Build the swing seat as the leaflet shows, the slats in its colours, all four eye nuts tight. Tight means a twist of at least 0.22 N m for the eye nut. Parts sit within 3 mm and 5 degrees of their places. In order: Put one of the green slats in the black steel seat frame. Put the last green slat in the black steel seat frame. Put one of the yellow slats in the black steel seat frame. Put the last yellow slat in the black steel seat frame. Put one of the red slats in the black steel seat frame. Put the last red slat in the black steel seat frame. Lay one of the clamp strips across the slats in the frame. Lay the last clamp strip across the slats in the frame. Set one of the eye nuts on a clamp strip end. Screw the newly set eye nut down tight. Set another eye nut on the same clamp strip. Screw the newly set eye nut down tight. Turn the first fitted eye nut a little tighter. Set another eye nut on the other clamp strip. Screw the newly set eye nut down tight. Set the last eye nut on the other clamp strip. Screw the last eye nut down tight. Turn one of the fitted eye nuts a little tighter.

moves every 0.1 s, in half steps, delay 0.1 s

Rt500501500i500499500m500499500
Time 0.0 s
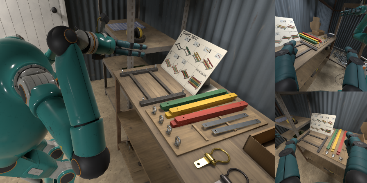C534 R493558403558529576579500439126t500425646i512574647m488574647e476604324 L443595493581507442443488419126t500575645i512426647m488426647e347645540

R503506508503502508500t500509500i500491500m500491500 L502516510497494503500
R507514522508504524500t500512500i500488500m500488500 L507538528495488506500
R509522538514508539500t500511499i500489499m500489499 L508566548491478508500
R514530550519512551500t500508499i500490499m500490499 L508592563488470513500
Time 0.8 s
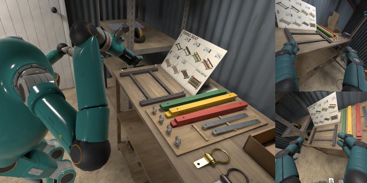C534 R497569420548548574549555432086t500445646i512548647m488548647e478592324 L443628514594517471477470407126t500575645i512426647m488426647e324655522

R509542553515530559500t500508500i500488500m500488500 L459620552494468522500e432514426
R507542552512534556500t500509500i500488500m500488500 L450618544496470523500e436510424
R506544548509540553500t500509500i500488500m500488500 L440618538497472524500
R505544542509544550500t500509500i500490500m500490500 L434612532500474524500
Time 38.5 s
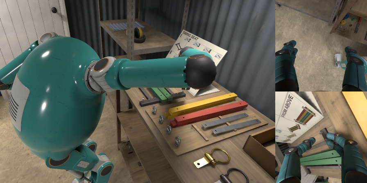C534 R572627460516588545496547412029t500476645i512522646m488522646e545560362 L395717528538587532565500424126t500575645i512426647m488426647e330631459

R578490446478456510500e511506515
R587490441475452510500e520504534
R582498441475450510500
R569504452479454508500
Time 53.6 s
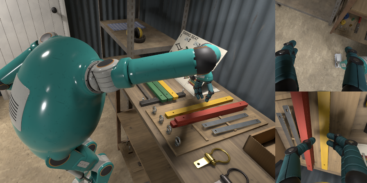C534 R589637444509597476460526588029t500476645i512523646m488522647e557563390 L395717528538587532565500424126t500575645i512426647m488426647e330631458

hold
hold
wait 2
R497518500501500499500t500496500i500504500m500505500
R496538499500500497500
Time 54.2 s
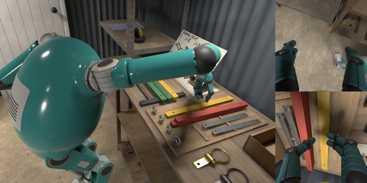C534 R589638444509597476460526588030t500476645i512523646m488522647e557564390 L395717528538587532565500424126t500575645i512426647m488426647e330631459

R496540499
R499530501
R500524500
R500522500
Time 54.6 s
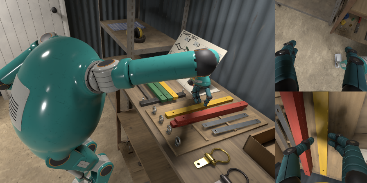C534 R588646444510597476460526588037t500472645i512527646m488527647e558566391 L395717528538587532565500424126t500575645i512426647m488426647e330631459

R500514500
hold
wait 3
Rt500505500i500495500m500495500
hold
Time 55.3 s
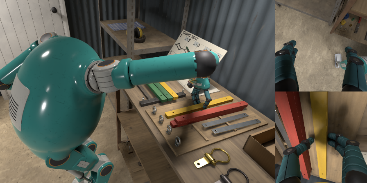C534 R588648444510597476460526588037t500472645i512527646m488527647e558567391 L395717528538587532565500424126t500575645i512426647m488426647e330631458

Rt500505500m500495500
Rt500502500i500495500m500495500
Rt500506498i500496499m500496499
Rt500519492i500486495m500486495
Rt500531485i500477491m500477491
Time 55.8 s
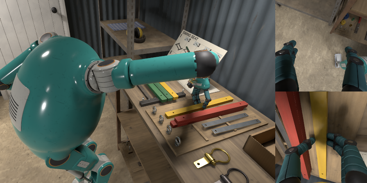C534 R588648444510597476460526588028t500477645i512522647m488522647e558567391 L395717528538587532565500424126t500575645i512426647m488426647e330631459

Rt500532484i500475489m500475489
R500496500t500528485i500477490m500477490
R500484500t500529484
R497462500t500530484i500478491
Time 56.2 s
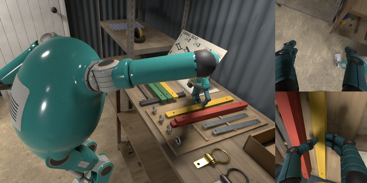C534 R588647444510596476460526588017t500482643i512517645m488517645e558567391 L395717528538587532565500424126t500575645i512426647m488426647e330631459

R491440498t500530483m500478491
R488434495
R490440496
R494458498
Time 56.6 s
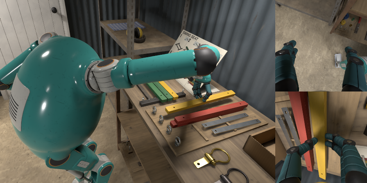C534 R586635444511597476460526588017t500482644i512517645m488517645e556562388 L395717528538587532565500424126t500575645i512426647m488426647e330631459

R499480499
hold
hold
R499500501
hold
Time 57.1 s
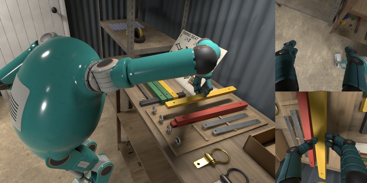C534 R586631443510596476460526588017t500482644i512517645m488517645e556562387 L395717528538587532565500424126t500575645i512426647m488426647e330631459

hold
hold
R471498490e493490483
R439496481500498500500e488488465
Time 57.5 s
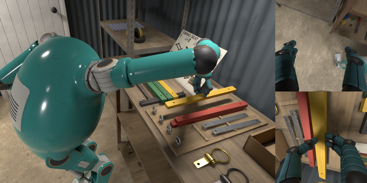C534 R584631443510596476460526588017t500482644i512517645m488517645e555561386 L395717528538587532565500424126t500575645i512426647m488426647e330631458

R410494471500494500500e484490451
R393496467500494500500e483494447
R384496474501494501500e485496457
R382496486499490501500e492496479
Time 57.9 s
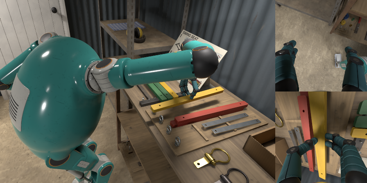C534 R562630436512597477457526586017t500482644i512517645m488517645e552560376 L395717528538587532565500424126t500575645i512426647m488426647e330631458

R389496511497474500500e501488517
R398498540499456499500e509478550
R412500569499442499500e514474587
R426500589499432499500t500531482e511478614
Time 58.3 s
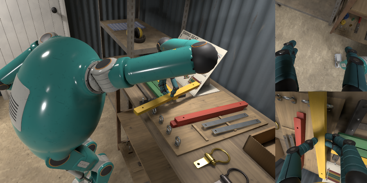C534 R540630443520596481433528569017t500482644i512517645m488517645e553556386 L395717528538587532565500424126t500575645i512426647m488426647e330631458

R435502603497428497500e505480627
R438502608500428497500e495484624
R441500608500430497500e487488614
R441502605500430497500e479494607
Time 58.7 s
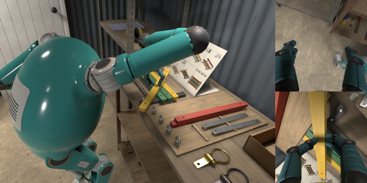C534 R526631466530595493408531524017t500483644i512517645m488517645e552552413 L395717528538587532565500424126t500575645i512426647m488426647e330631458

R444502605500430497500
R445504604500432497500
R452510591501440496500
R462518570501450496500
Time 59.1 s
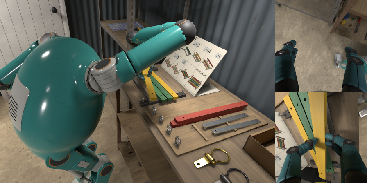C534 R514632488532594508409533477017t500483644i512517645m488517645e547553433 L395717528538587532565500424126t500575645i512426647m488426647e330631458

R480530538500468497500
R495540512500484500500e500518516
R501528501
hold
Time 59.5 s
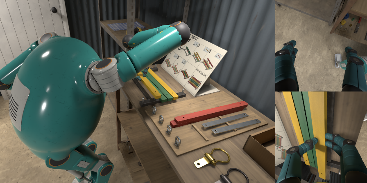C534 R511639493531594513414534462017t500483644i512517645m488517645e546557438 L395717528538587532565500424126t500575645i512426647m488426647e330631458

hold
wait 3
Rt500531481i500479492m500479492
hold
hold
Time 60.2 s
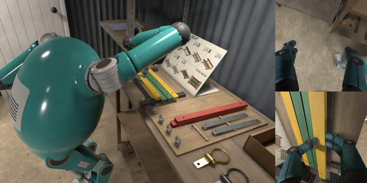C534 R511639493531594513414534462017t500483644i512517645m488517645e546557438 L395717528538587532565500424126t500575645i512426647m488426647e330631458

R500502500501500499500
R500506500501498499500
R500508500
R500508500500498497500
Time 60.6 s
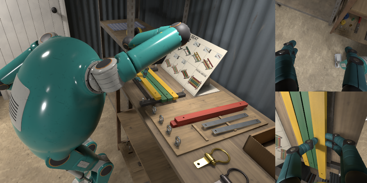C534 R512640493532594514414535462017t500483643i512518645m488517645e546558438 L395717528538587532565500424126t500575645i512426647m488426647e330631458

R500508500
R500510500
R500510500
R500508500
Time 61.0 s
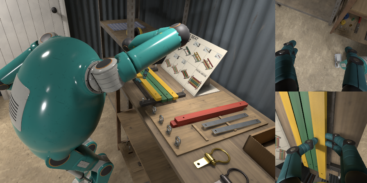C534 R512642493533593514415536461017t500483643i512518645m488517645e546559440 L395717528538587532565500424126t500575645i512426647m488426647e330631458

R500508500
R500508500
R500508500
R500508500
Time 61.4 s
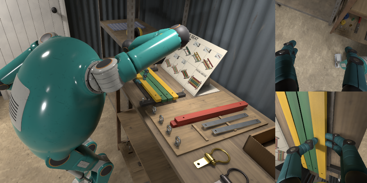C534 R512644493533593514415536461017t500483643i512518645m488517645e546560440 L395717528538587532565500424126t500575645i512426647m488426647e330631458

R500510500
R500510500
R500508500
R500508500
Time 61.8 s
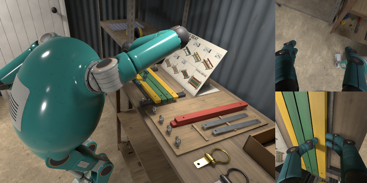C534 R512646493533593514415535462017t500483643i512518645m488517645e546562441 L395717528538587532565500424126t500575645i512426647m488426647e330631458

R500508500
R500498500
hold
R500500500
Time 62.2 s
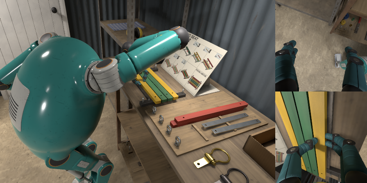C534 R512646493533594514415535462017t500483643i512518645m488517645e546562441 L395717528538587532565500424126t500575645i512426647m488426647e330631458

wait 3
Rt500523488i500484494m500485494
Rt500507498i500495499m500495499
Rt500499500i500501500m500501500
Rt500498500i500502500m500502500
